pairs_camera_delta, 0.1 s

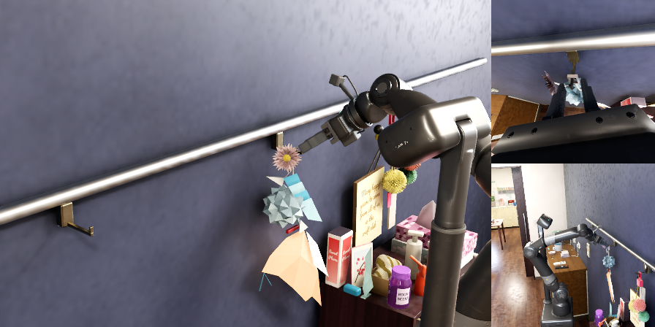R 140 -42 1501, -73 45 51, 42 -30 86, 30. Camera 908, 1 -95 -32

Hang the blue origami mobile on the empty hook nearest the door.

position x=-18 y=+11 z=+13 rotation rx=-0.1 ry=-0.2 rz=+0.5
